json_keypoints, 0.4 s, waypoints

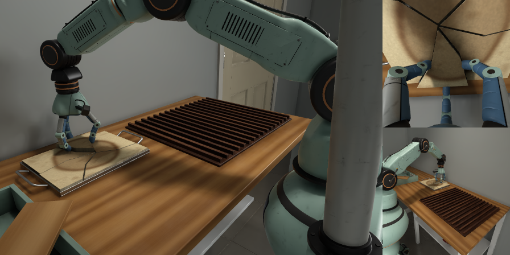R 617 201 932, 1 0 -100, 56 83 1, 64, tips 0 -40 146, 34 21 146, -35 21 146. Base. Camera -92 547 1261, 58 -73 -38, -79 -62 -1
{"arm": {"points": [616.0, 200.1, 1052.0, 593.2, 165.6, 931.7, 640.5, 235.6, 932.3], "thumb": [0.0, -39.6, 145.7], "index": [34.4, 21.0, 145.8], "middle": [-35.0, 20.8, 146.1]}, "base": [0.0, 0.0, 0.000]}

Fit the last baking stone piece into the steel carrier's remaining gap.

{"arm": {"points": [608.4, 201.1, 1051.0, 589.7, 172.8, 930.7, 628.7, 230.4, 931.2], "thumb": [0.0, -6.5, 132.7], "index": [-5.4, -4.0, 123.0], "middle": [5.6, -5.5, 122.1]}, "base": [-0.1, -0.1, 0.000]}
